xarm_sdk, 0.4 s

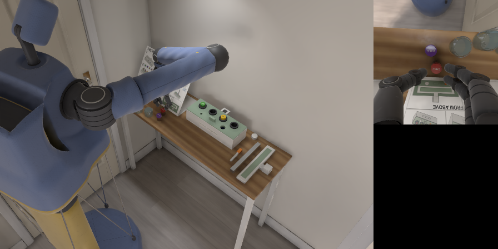R 699 -113 82, 0 1 -100, 27 96 1, 38, tips 0 -31 176, 15 29 178, -15 30 178. Base. Camera -536 -935 1441, 61 32 -72, 47 -88 0
arm.set_servo_cartesian([698.9, -113.0, 81.9, 179.5, 0.1, 164.2])
arm.set_gripper_position(214)
arm.move_thumb(0.0, -31.4, 176.1)
arm.move_index(15.2, 29.4, 177.9)
arm.move_middle(-15.2, 29.7, 178.0)
base.move(0.0, 0.0, 0.0)

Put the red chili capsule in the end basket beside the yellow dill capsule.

arm.set_servo_cartesian([698.9, -113.7, 52.7, 179.5, 0.1, 164.2])
arm.set_gripper_position(161)
arm.move_thumb(0.0, -26.3, 176.1)
arm.move_index(15.2, 23.2, 177.9)
arm.move_middle(-15.2, 23.4, 178.0)
